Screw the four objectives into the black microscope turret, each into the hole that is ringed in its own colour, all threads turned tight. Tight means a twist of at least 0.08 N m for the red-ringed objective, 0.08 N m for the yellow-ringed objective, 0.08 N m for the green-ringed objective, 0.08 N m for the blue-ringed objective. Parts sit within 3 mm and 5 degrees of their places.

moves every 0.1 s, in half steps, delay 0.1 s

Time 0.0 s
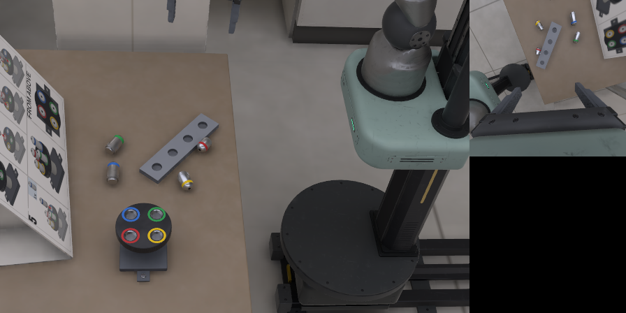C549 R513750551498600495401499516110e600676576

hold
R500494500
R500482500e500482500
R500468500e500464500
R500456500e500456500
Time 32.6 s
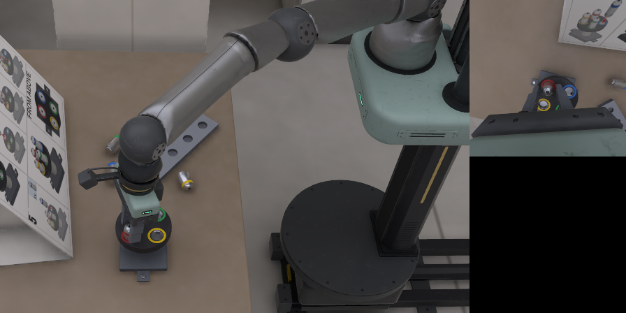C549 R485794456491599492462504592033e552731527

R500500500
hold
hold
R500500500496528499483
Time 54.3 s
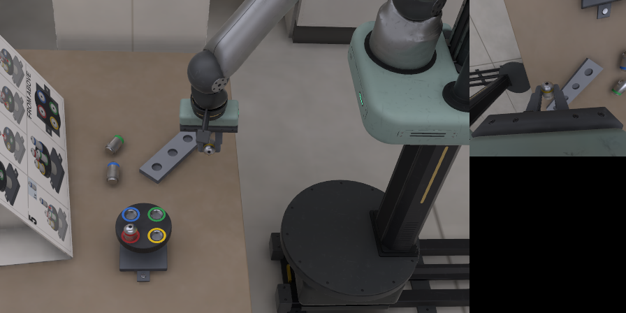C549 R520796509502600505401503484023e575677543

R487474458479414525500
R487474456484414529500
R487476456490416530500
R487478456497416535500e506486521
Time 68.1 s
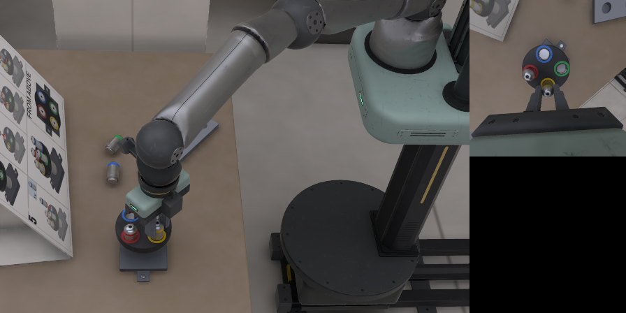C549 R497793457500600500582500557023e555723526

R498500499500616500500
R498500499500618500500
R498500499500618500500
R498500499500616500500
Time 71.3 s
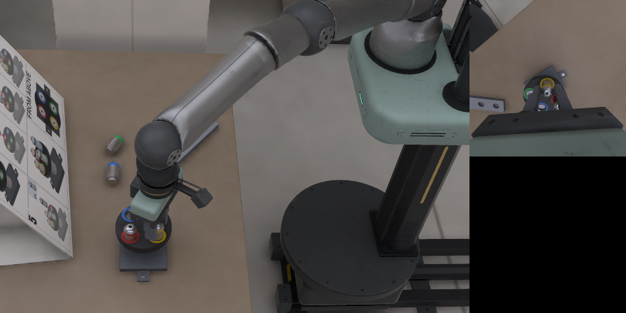C549 R497793457500600500481500402031e558723522

R502498501500382500500
R500500500500382500500
R499500502500384500500
R500500500500384500500
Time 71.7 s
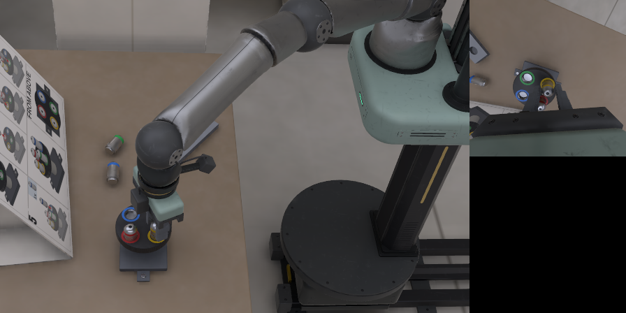C549 R497793457500600500565500424031e557722524

R500500500500382500500
R500500500500382500500
R500502500500384500500
R500502500500384500500
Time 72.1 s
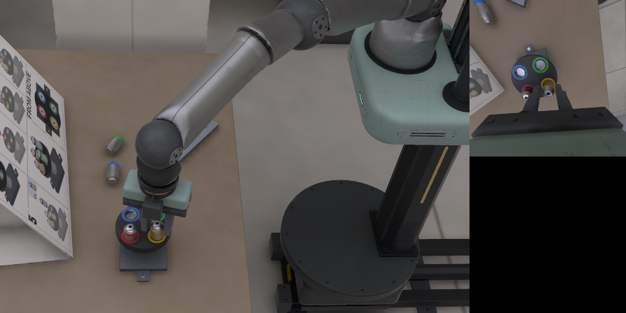C549 R497793457500600500600500503031e556723525

R500500500500384500500
R500500500500384500500
R500500500500382500500
R500500500499382502500e489504509
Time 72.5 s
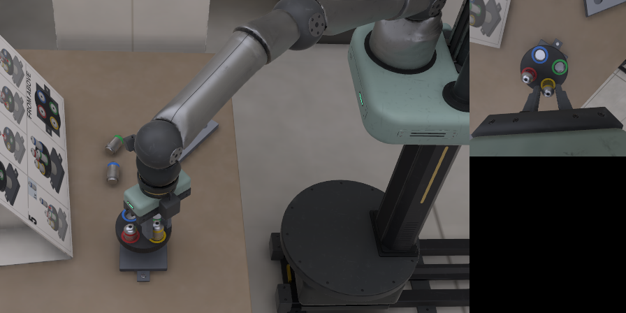C549 R497793457500600500561500580031e555724526

R500500500499384502500
R500500500500384500500
R501500498500390500500
R500500500500432500500
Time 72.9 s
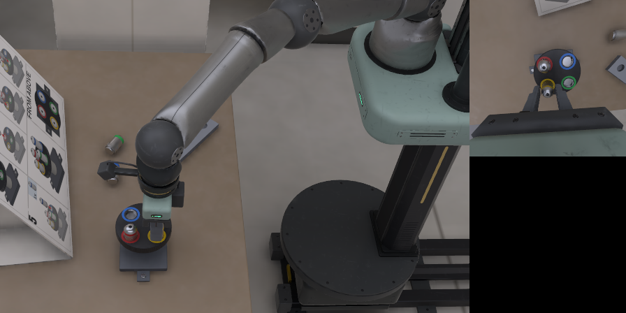C549 R497793457500600500477500597031e553725528

hold
R500500500500498500500
hold
R500500500500504500485
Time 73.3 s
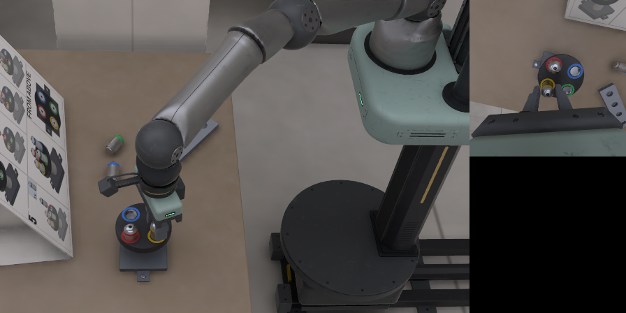C549 R497793457500600500458500591031e553725528

R500500500500528500500
R501500498500556500500
R500500500500584500500
R500500500500606500500
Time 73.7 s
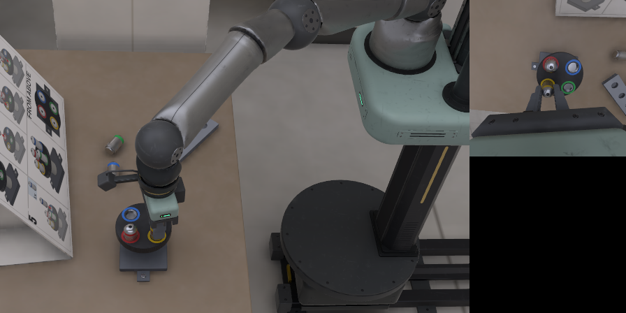C549 R497793457500600500487500599023e554725527

R501500498500614500492
R501500498500616500500
R501500498500616500500
R501500498500618500500
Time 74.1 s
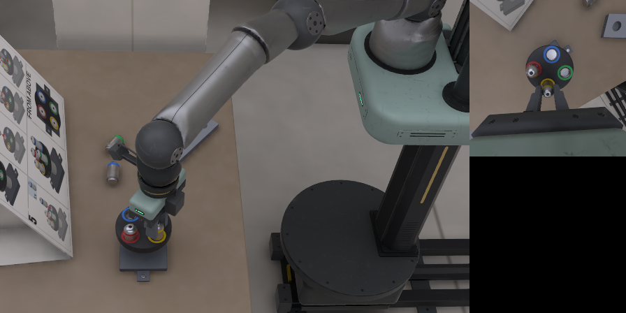C549 R497793457500600500567500574023e555724526

R501500498500618500500
R499500497500616500500
R499500497500616500500
R499500497500618500500e501502498
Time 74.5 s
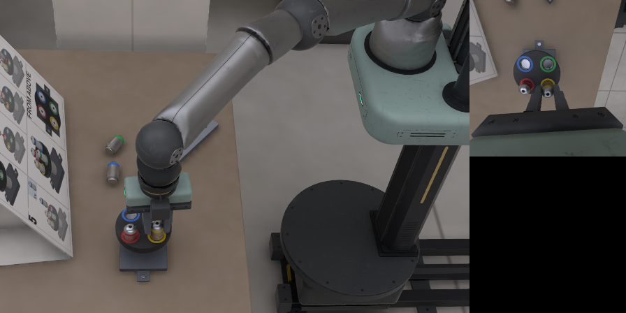C549 R497793457500600500600500494023e556723524

R499500497500616500500
R499500497500616500500
R499500497499618502500
R499500497499618502500
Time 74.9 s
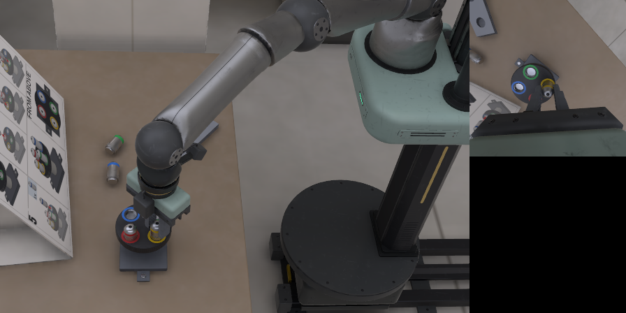C549 R497793457500600500558500419023e557722524

R499502497500616500500
R499502497500616500500
R498502499499616502500
R498502499499616502500
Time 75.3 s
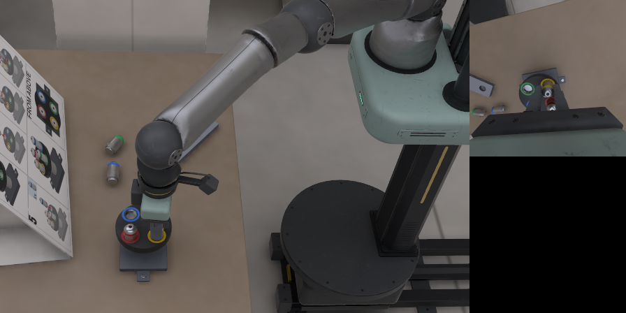C549 R497793457500600500473500404023e559722522

R498502499500618500500
R498502499500618500500
R498502499500616500500
R498502499500616500500
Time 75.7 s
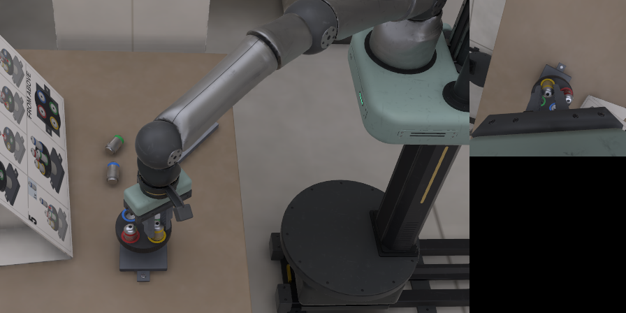C549 R497793457500600500408500460023e560722521

R498502499502618501500
R498502499500610500500
R500502500500568500500
hold
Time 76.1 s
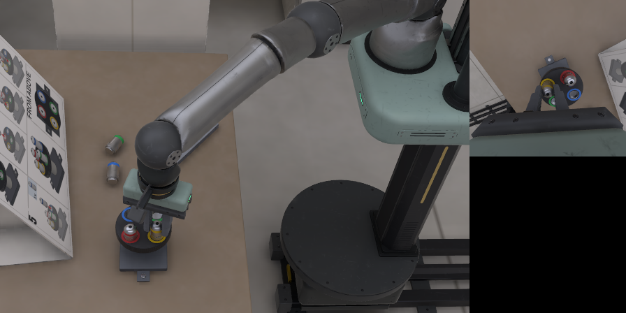C549 R497793457500600500408500540023e562722519

hold
hold
R500502500500472500510
R500502500500442500508
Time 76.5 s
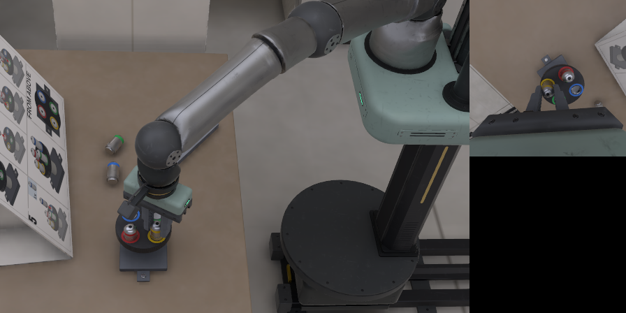C549 R497793457500600500409500541023e561722519

R498500499500414500500
R500498500500394500500
R500500500500386500500
R500500500500384500500
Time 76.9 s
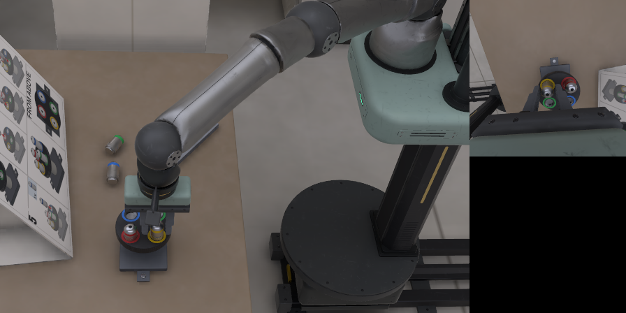C549 R497793457500600500404500473031e560722520

R500500500500382500500
R500498500500382500500
R500500500500384500500
R500502500500384500500
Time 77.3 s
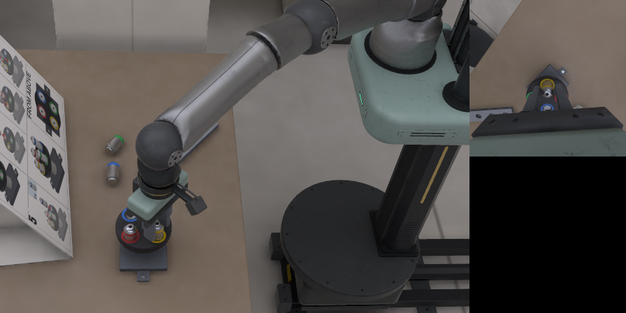C549 R497793457500600500461500408031e559722522

R500500500500384500500
R500498500500384500500e488504511
R500500500500382500500
R499502502500382500500
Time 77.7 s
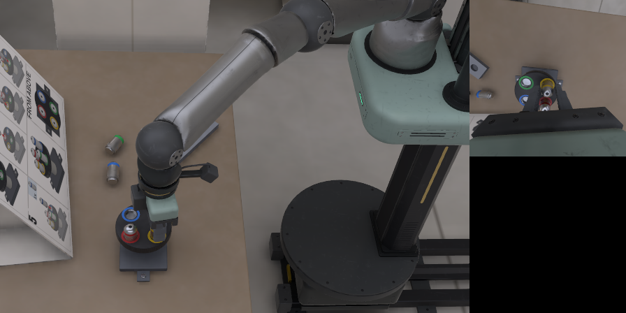C549 R497793457500600500547500412031e557722524

R500500500500384500500
R500500500500384500500
R500500500502384501500
R503502499502382501500
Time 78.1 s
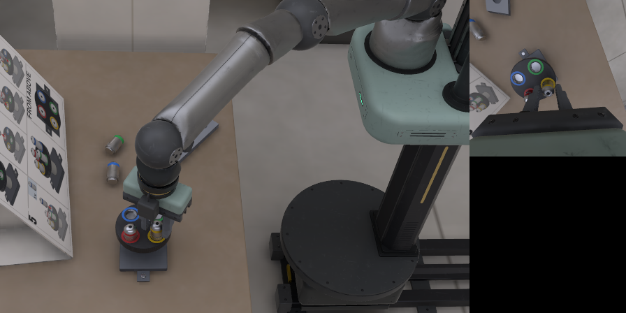C549 R497793457500600500598500481031e556723525

R500502500500382500500
R499500502500384500500
R500498500500384500500
R501500498500382500500
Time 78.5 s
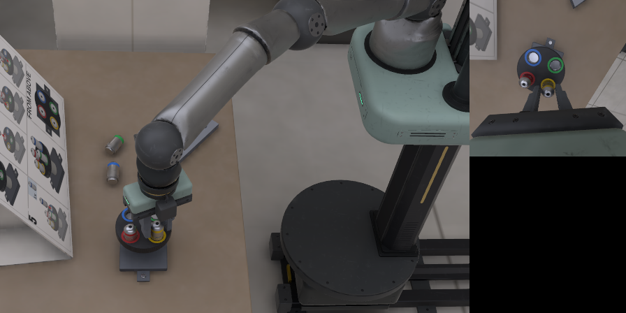C549 R497793457500600500576500564031e555724526

R498500499500382500500
R500500500500384500500
R500500500500384500500
R500500500500392500500
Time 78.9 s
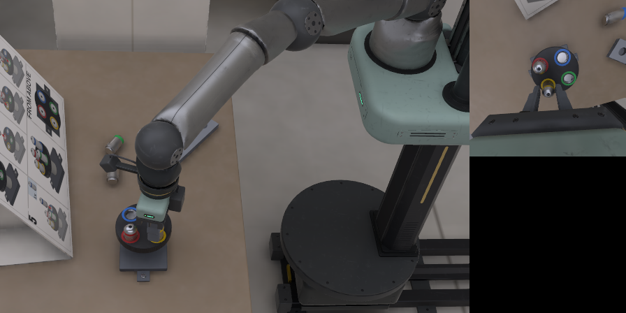C549 R497793457500600500497500600031e554725527

R500500500500432500500
hold
hold
hold
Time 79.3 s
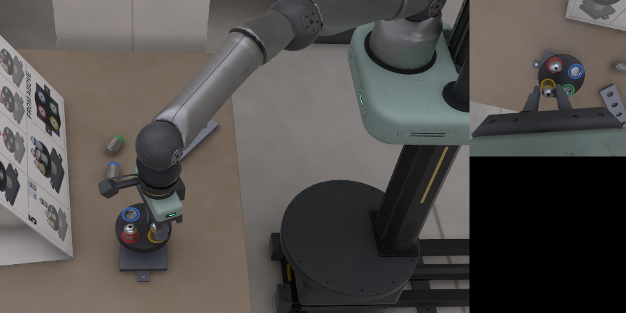C549 R497793457500600500457500590031e553725527

R500500500500526500485
R500500500500554500500
R500500500500580500500
R500500500500598500500
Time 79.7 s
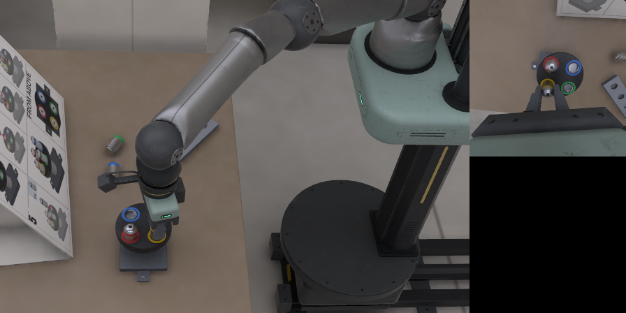C549 R497793457500600500484500599023e554725527

R500500500500606500500e500500500
R498500499500608500500
R498500499500608500500
R498500499500608500500
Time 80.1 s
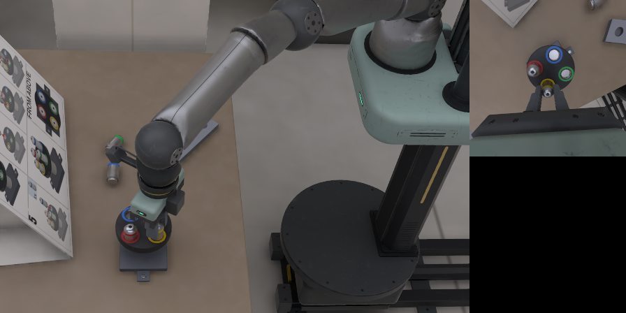C549 R497793457500600500560500580023e554725526

R499500497500608500500
R499500497500608500500
R499500497500610500500
R499500497500610500500
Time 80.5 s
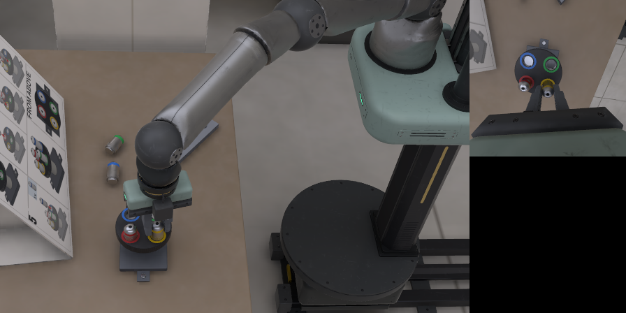C549 R497793457500600500600500510023e556724525

R499500497500608500500
R498500499500608500500
R498500499500608500500
R498500499500608500500
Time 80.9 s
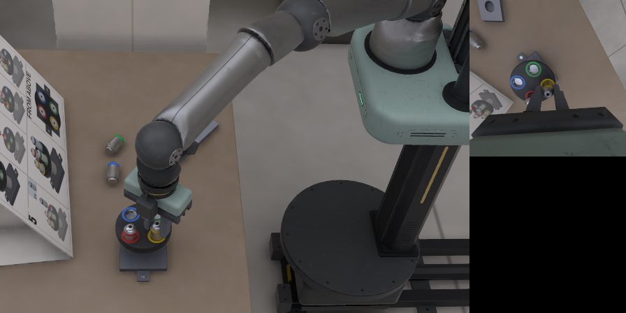C549 R497793457500600500574500433023e557723524

R498500499502608501500
R498500499502608501500
R498500499500608500500
R498500499499610502500
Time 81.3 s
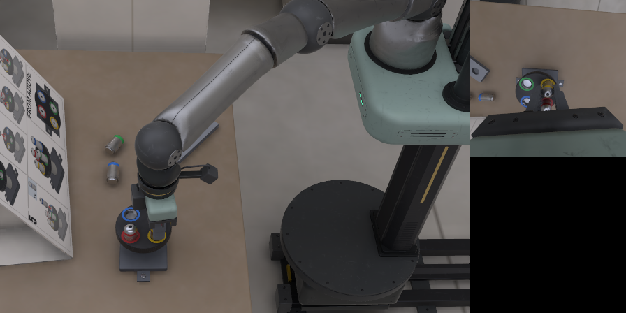C549 R497793457501600500502500400023e558722522

R498500499499610502500
R498500499500608500500
R498500499500608500500e499502497
R498500499500608500500
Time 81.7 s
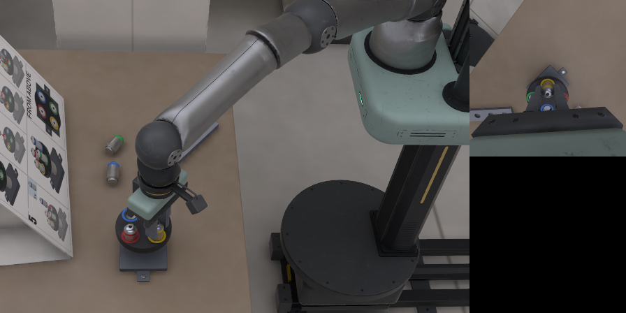C549 R497793457501600500427500431023e559722521

R498500499500608500500
R498500499502608501500
R498500499502608501500
R498500499500602500500
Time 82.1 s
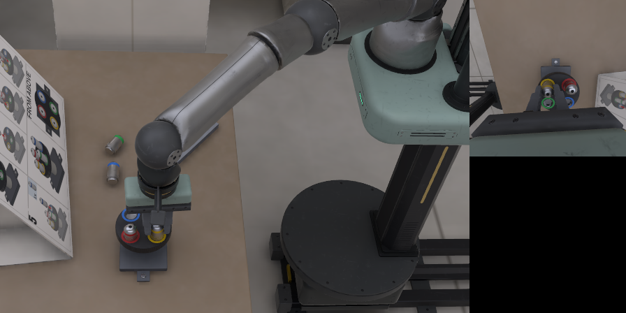C549 R497793457500600500400500507023e561722520

R498498499499564502500
hold
hold
hold
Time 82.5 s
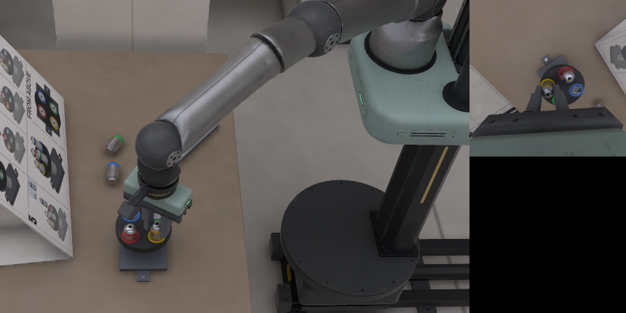C549 R497793457500600500410500544023e561722520

R498498499500472500510
R498498499500442500508
R500500500500414500500
R500502500500394500500
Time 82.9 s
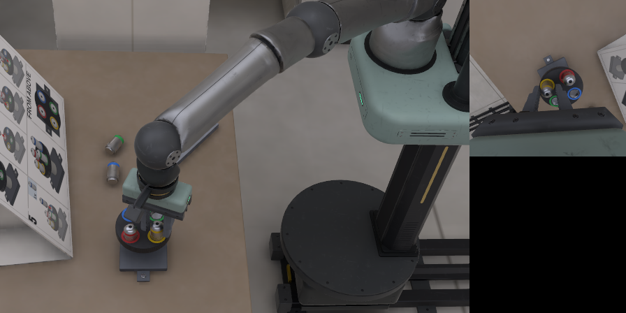C549 R497793457500600500401500516031e560722520

R500500500500384500500
R500500500500382500500
R500500500500384500500
R500500500500384500500
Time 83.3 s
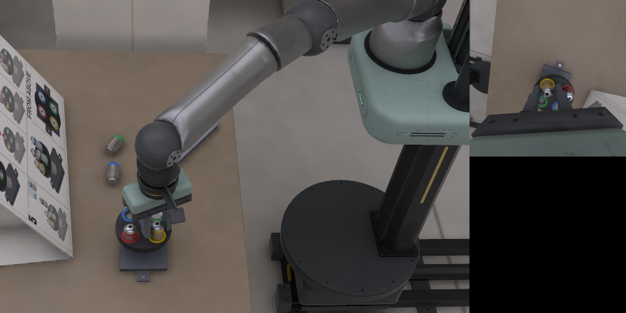C549 R497793457500600500425500434031e559722521

R499500502500382500500
R500500500500382500500
R500500500500384500500
R502500501501384498500
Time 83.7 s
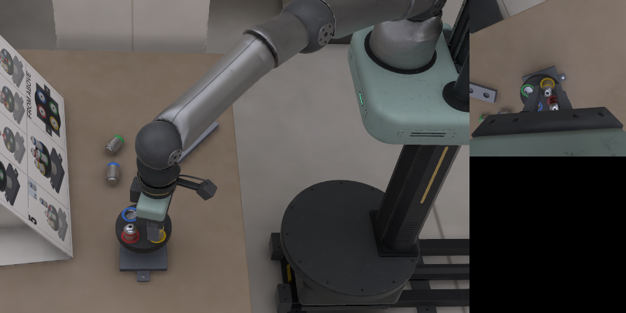C549 R497793457500600500504500400031e558722523

R500500500501382498500
R500502500500382500500
R500502500500384500500
R500498500500384500500
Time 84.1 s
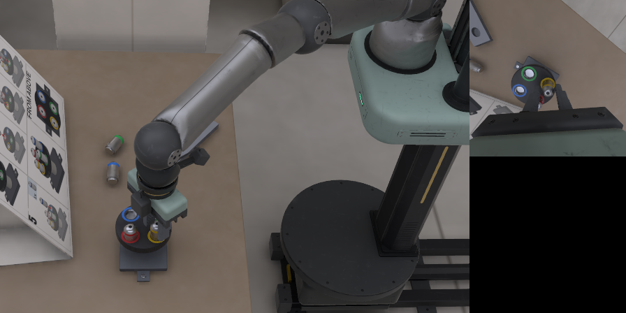C549 R497793457500600500580500441031e557723524

R500500500500382500500
R500500500500384500500
R500500500500384500500e492504512
R500500500500384500500
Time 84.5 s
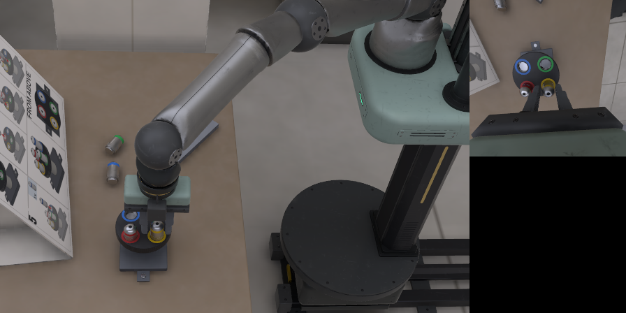C549 R497793457500600500597500525031e555724525

R499500502500382500500
R500500500500382500500
R500500500500384500500
R500500500500384500500
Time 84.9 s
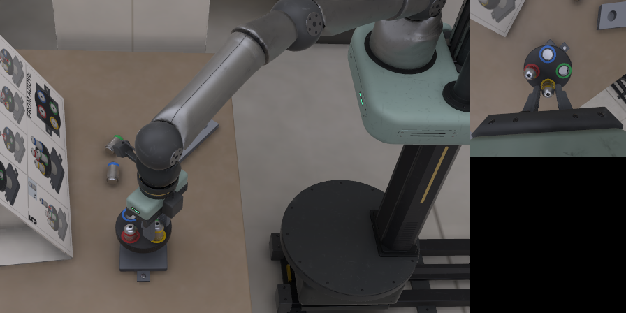C549 R497793457500600500541500591031e554725526

R500502500500382500500
R500502500500390500500
R500500500500432500500
hold
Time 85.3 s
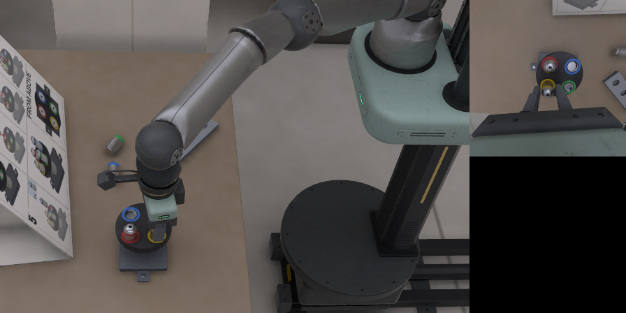C549 R497793457500600500461500592031e553725527

hold
hold
R501500498498528499483
R501500498498558499500
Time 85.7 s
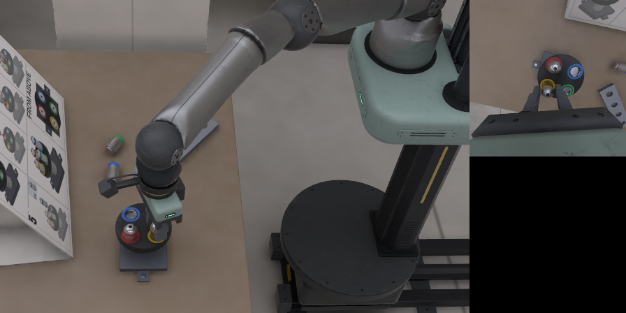C549 R497793457500600500460500592031e553725527

R500500500500586500500
R500500500500606500500
R501500498500614500500
R501500498500616500500
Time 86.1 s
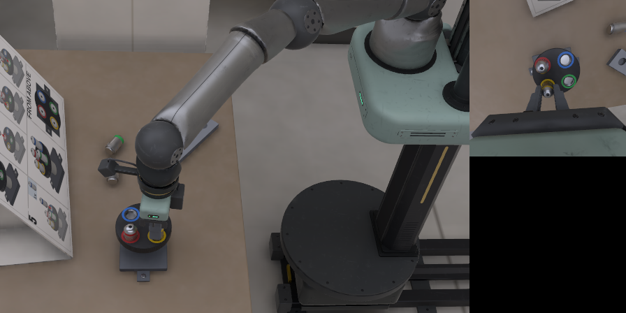C549 R497793457500600500528500596023e554724526

R501500498500618500500
R501500498500618500500e503500497
R501500498500616500500
R499500497500616500500
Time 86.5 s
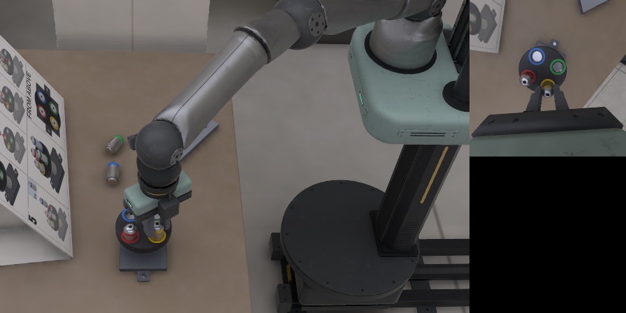C549 R497793457500600500593500538023e555723526

R499498497500618500500
R499498497500618500500
R499498497499616502500
R499498497499616502500
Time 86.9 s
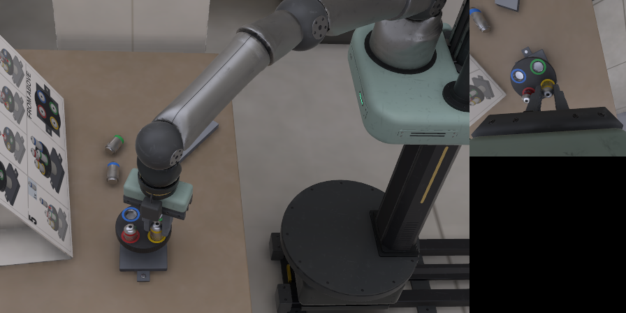C549 R497793457500600501588500452023e557723524

R499498497500618500500
R497498497500618500500
R497498497500616500500
R497498497501618503500
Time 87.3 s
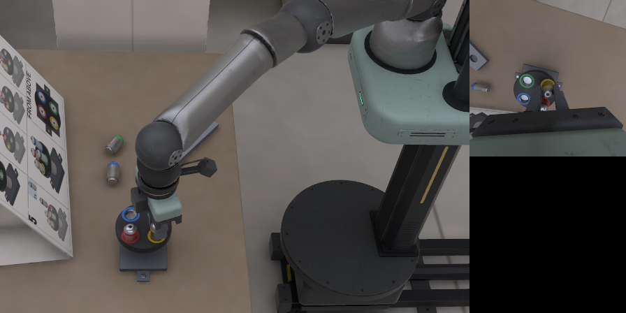C549 R497793457501600500518500402023e558723522

R501498498502618501500
R503500499500620500500
R503500497500620500500
R501500496500618500500
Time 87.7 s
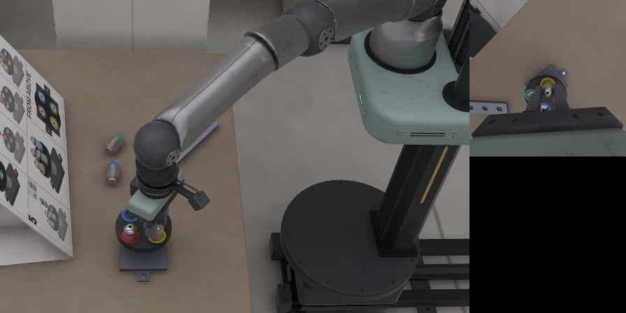C549 R497793457501600500435500424024e559722521

R499500497500618500500
R498500499502620501500
R498500499502620501500e503502499
R500500500500612500500
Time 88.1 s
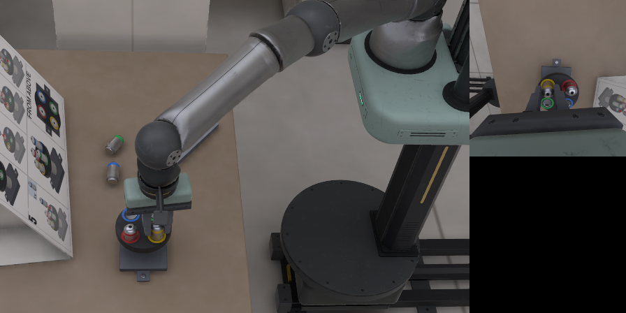C549 R497793457500600500400500503024e561722520

R499498502500570500500
R500498500500526500500
hold
hold
